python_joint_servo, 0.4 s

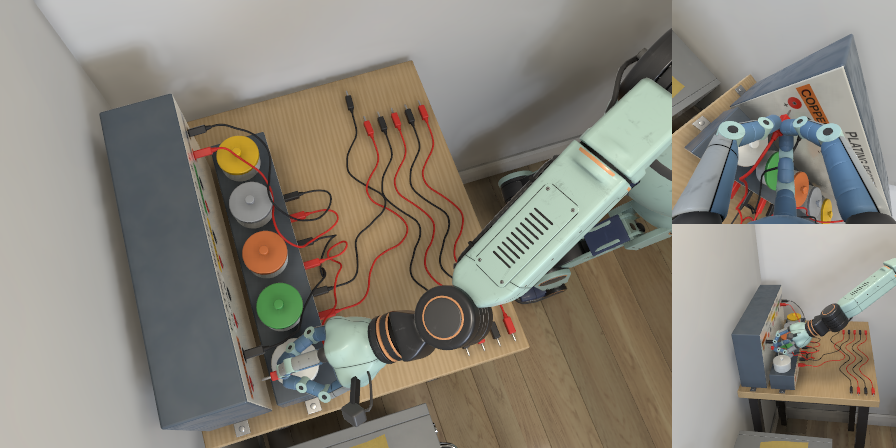R joints -28 40 72 97 -26 -26, 730 287 194, 85 1 -53, 28 -86 42, 3, tips 0 -12 146, 3 2 142, -10 9 146. Torso joints 229. Camera 668 385 1026, -6 -33 -94, -97 22 -2
arm.servo_j([-0.492, 0.696, 1.259, 1.685, -0.447, -0.454])
arm.gripper.move(0.003)
arm.move_thumb(0.000, -0.012, 0.146)
arm.move_index(0.003, 0.002, 0.142)
arm.move_middle(-0.010, 0.009, 0.146)
torso.move(0.229)

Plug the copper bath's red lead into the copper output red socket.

arm.servo_j([-0.485, 0.722, 1.214, 1.696, -0.444, -0.475])
arm.gripper.move(0.000)
arm.move_thumb(0.000, -0.005, 0.142)
arm.move_index(0.001, 0.001, 0.141)
arm.move_middle(-0.001, 0.000, 0.140)
